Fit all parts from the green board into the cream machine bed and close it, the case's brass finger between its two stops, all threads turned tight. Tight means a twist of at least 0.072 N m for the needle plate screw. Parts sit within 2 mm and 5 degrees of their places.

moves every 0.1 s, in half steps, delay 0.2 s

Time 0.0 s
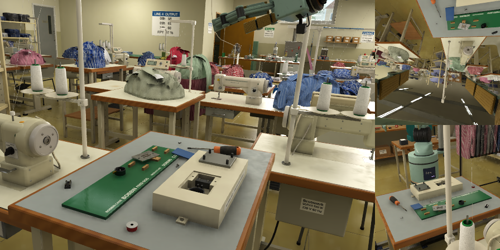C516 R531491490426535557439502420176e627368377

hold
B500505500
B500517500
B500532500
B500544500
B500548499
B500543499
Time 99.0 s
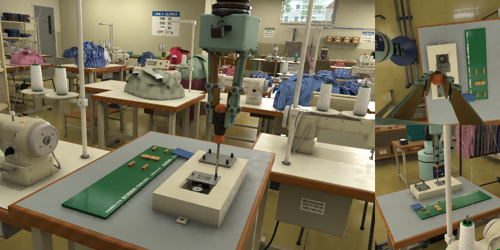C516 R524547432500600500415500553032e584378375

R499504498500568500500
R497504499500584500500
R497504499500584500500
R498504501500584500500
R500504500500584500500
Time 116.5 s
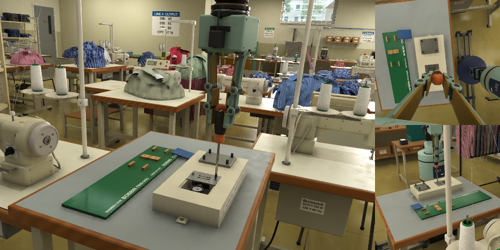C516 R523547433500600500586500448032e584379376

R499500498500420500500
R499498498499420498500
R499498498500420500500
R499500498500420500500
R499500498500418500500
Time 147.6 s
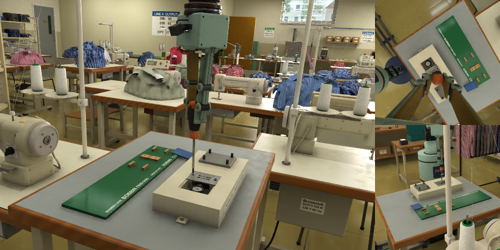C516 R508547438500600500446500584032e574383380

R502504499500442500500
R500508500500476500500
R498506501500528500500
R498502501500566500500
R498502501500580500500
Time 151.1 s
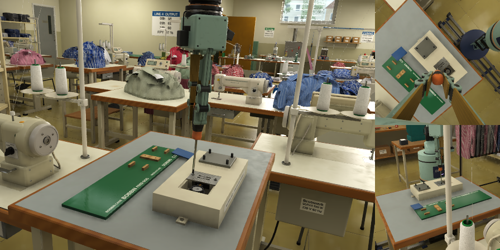C516 R509548439500600500531500405032e574384381

R498496501500428500500
R496500501500420500500
R496500501500420500500
R498500501500420500500
R498498501500420500500
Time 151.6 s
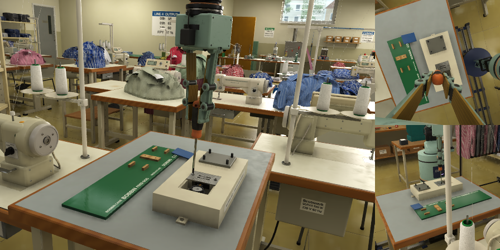C516 R509547439500600500575500433032e574384381

R498498501500420500500
R497500499500420500500
R497500499500420500500
R497500499500420500500
R497500499500420500500
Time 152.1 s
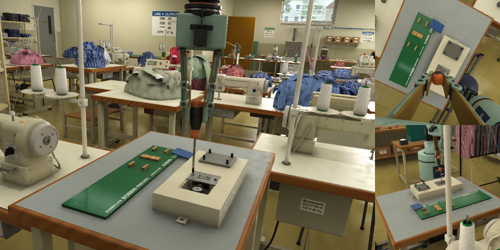C516 R508547440500600500600500503032e574384381

R497500499500418500500
R499498498500418500500
R499500498500420500500
R499500496500420500500
R499500496500420500500
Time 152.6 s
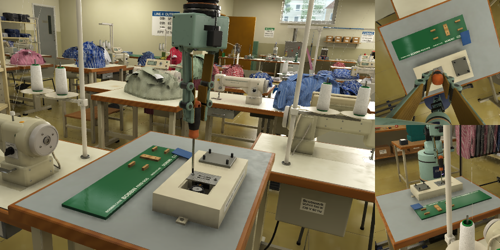C516 R507547439500600500570500571032e574384381

R501498497500420500500
R501498497500418500500
R501500497500418500500
R501500497500420500500
R502500499500420500500
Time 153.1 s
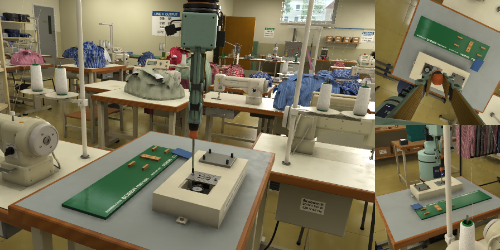C516 R507547438500600500502500600032e574384381

R502500499500420500500
R502500499500420500500
R502500499500420500500
R504500499500418500500
R504500499500418500500
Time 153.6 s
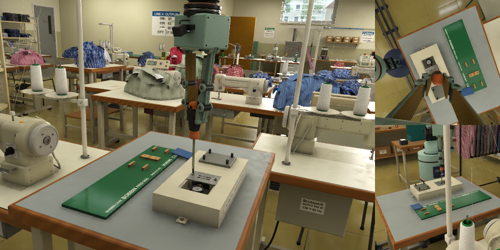C516 R508547438500600500433500574032e574383380

R502498499500420500500
R502498499500420500500
R503500501500420500500
R503502501500426500500
R503506501500442500500
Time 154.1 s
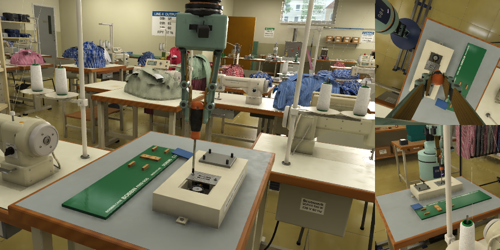C516 R508547438500600500400500507032e575383380

R500508500500476500500
R500504500500528500500
R497502499499568498500
R497502499499582498500
R497502499500584500500
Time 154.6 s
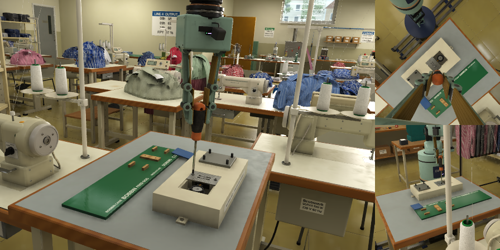C516 R509548438500600500403500476032e575383380

R499502498500584500500
R498502501500582500500
R496502501500582500500
R498502501498582501500
R498502501500584500500
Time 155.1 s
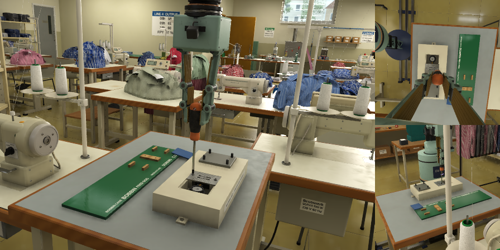C516 R508548438500600501414500550032e574383380

R499502503500584500500
R499502503500582500500
R499502503498582501500
R499502503498582501500
R499502503500582500500
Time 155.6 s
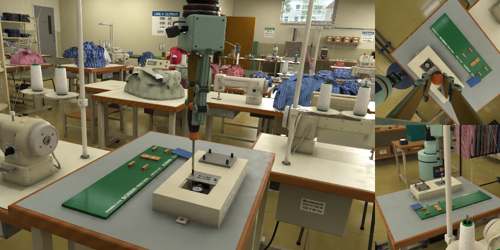C516 R507548438501600500474500597032e573384381

R499502503500582500500
R501502502501582502500
R501502504501582502500
R501502504501584502500
R499502504500582500500
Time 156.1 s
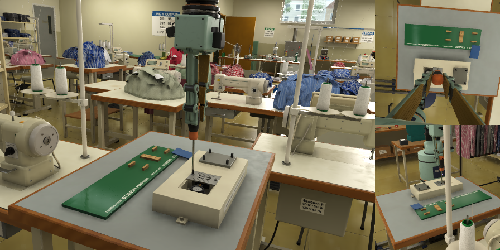C516 R507548439501600500549499587032e573384381

R501502502500582500500
R501502502500582500500
R503502501500582500500
R503502501500582500500
R503502501500584500500
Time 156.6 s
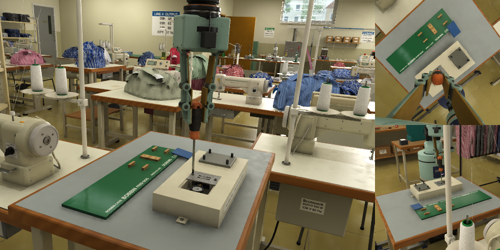C516 R508548439500600500596500528032e573384382

R502502499502584499500
R502502499500582500500
R502502499500582500500
R503502501500582500500
R502502499500582500500
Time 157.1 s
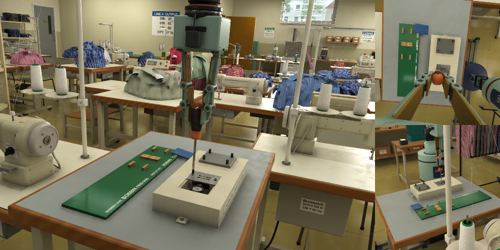C516 R508548439500600500588500452032e574384381

R502502499500582500500
R502502499502564499500
R500502500500530500500
R498502501500508500500
R500502500
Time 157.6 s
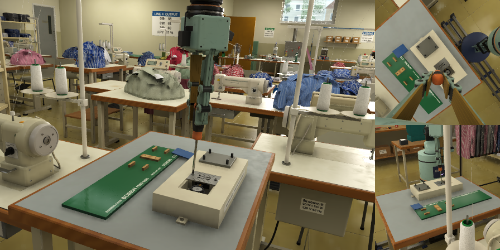C516 R509548439500600500534500406032e574384381

hold
R500500500500492500500
R501496502500478500500
R499494503500458500500
R499494503500436500500
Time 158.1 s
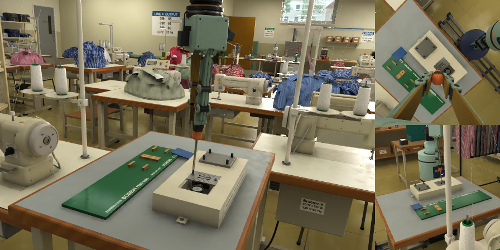C516 R509548439500600500532500405032e574384381

R498498501502422499500
R498500501502418499500
R496500501500420500500
R496500501500420500500
R496500501500420500500
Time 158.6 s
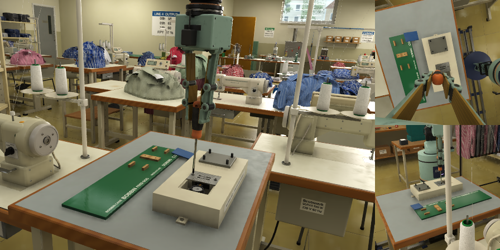C516 R509547440500600500580500439032e574384381

R497498499500420500500
R497498499500420500500
R497500499500420500500
R497500499500418500500
R497500497500418500500
